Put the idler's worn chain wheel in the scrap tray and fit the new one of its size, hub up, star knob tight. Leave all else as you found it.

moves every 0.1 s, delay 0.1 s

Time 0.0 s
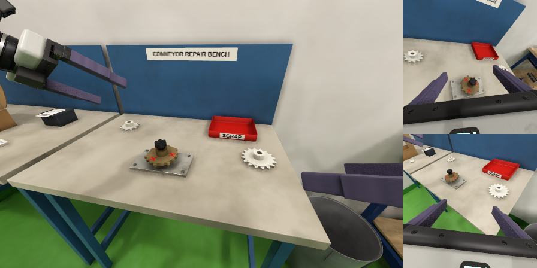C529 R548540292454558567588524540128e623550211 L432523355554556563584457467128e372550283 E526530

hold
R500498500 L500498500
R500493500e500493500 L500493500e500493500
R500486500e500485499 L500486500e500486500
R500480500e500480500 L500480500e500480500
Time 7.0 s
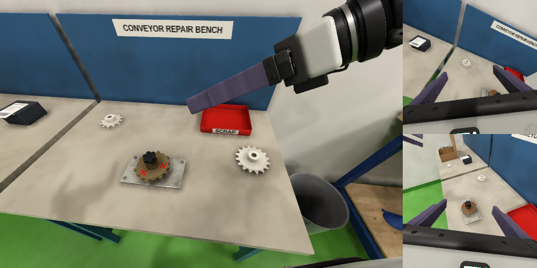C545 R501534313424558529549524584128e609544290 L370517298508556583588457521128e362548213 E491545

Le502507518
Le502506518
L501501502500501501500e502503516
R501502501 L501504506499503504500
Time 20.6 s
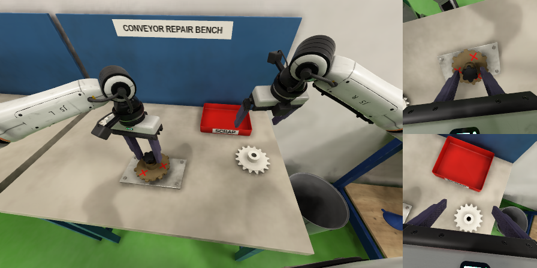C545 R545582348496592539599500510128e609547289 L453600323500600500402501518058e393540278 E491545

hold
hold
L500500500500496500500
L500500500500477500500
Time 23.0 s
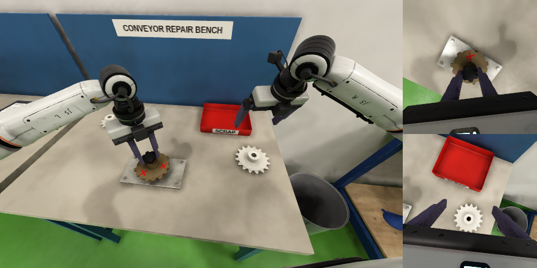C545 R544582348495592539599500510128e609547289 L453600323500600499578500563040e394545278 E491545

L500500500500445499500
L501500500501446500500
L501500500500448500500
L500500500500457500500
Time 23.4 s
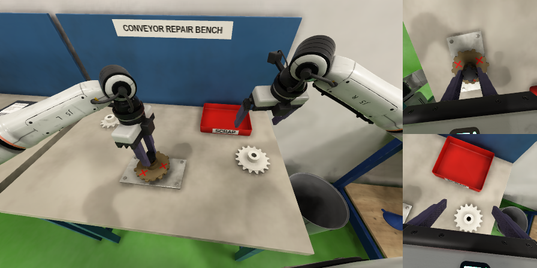C545 R545582348496592539599500510128e609547289 L453600323500600499506501600040e395547278 E491545

L500500500501469500500
L500500500500483500500
hold
hold
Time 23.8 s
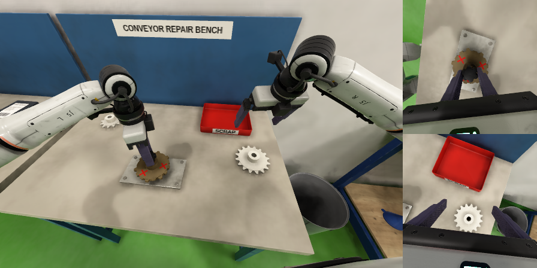C545 R545582348496592539599500510128e609547289 L453600323500600499467501594040e395548278 E491545

L500500500500500500518
hold
hold
hold
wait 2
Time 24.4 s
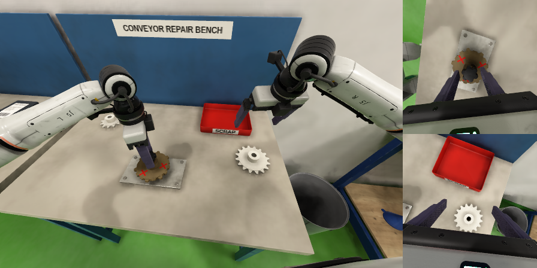C545 R545582348496592539599500510128e609547289 L453600323500600499467501594058e395548278 E491545

L500500500501504500500
L500500500501523500500
L500500500500544500500
L500500500500553500500
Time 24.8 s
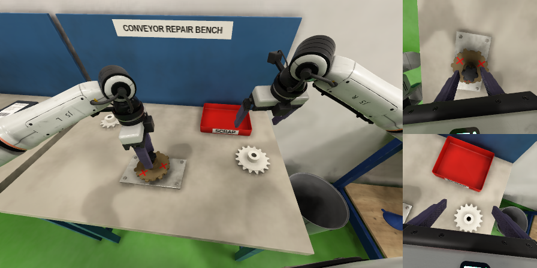C545 R545582348496592539599500510128e609547289 L453600323500600500491500600058e394548278 E491545

L500500500500554500500
L500500500500555500500
L500499500500555500500
L500500500500554500500
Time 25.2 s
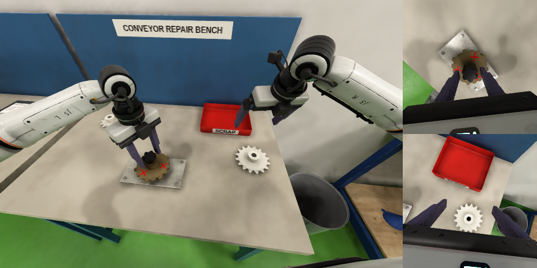C545 R545582348496592539599500510128e609547289 L453600323500600500568500573058e394546278 E491545

L500500500501554500500
L500500500501554500500
L500500500500555500500
L500500500500555500500
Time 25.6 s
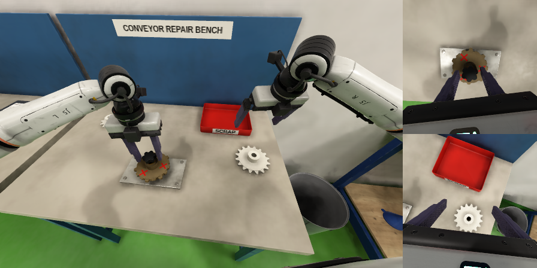C545 R545582348496592539599500510128e609547289 L453600323500600500600500499058e394545278 E491545

L500500500500554500500
L500500500500554500500
L500500500500554500500
L500500500501555500500
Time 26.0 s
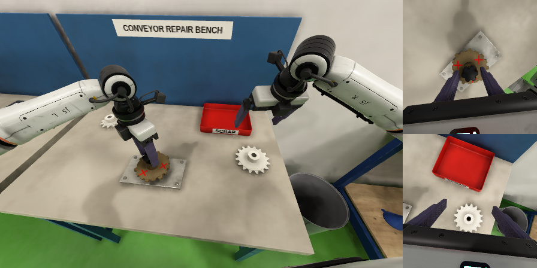C545 R545582348496592539599500510128e609547289 L453600323500600500566499425058e393543278 E491545

L500500500501555500500
L500500500500554500500
L500500500500554500500
L500500501500555500500
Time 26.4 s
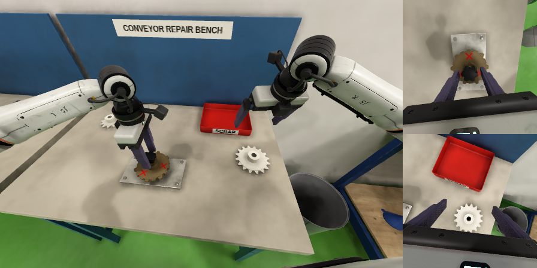C545 R544582348496592539599500510128e609547289 L453600323501600500489500401058e393542278 E491545

L500500500500555501500
L500500500500554501500
L500500500500554500500
L500500500500554500500
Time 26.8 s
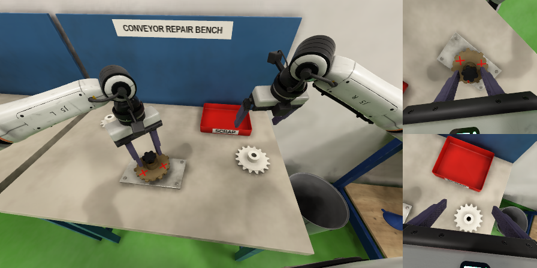C545 R544582348496592539599500510128e609547289 L453600323500600500418500442058e393541278 E491545

L500500500500553500500
L501500500500543500500
L500500500500530500500
L500500500500516500500
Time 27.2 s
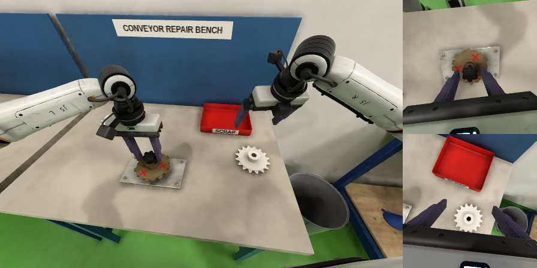C545 R544582348496592539599500510128e609547289 L453600323501600500400501509058e393540278 E491545

L500500500500505500500
hold
L500500500500500500472
hold
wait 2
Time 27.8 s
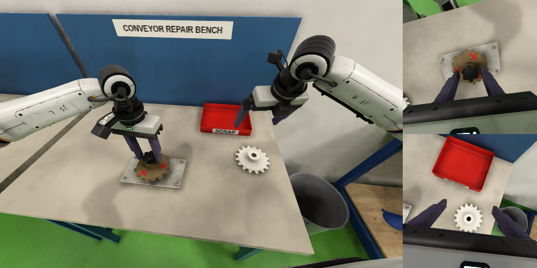C545 R545582348496592539599500510128e609547289 L453600323501600500402501519058e393540278 E491545

hold
hold
L500500500500496500500
L500500500500477500500
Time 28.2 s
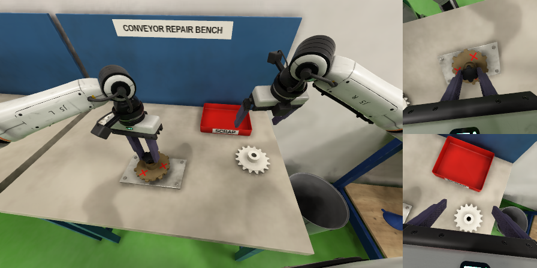C545 R545582348496592539599500510128e609547289 L453600323501600500402501519041e393540278 E491545

L500500500500456500500
L500500500500447500500
L500500500500446500500
L500500500500445500500
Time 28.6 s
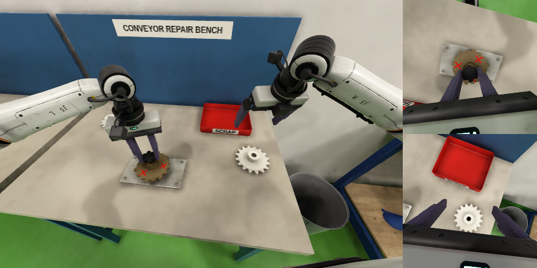C545 R544582348496592539599500510128e609547289 L453600323501600500407500464041e393540278 E491545

L500500500500445500500
L500500500500446500500
L500500500500446500500
L500500500500445499500e500500500
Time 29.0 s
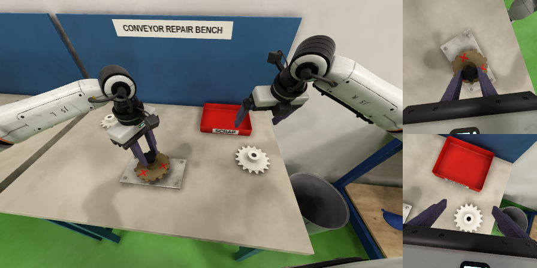C545 R545582348496592539599500510128e609547289 L453600323500600500464500407041e393542278 E491545

L500500500500445499500
L500500500500445499500
L500499500500445499500
L500499500500446499500
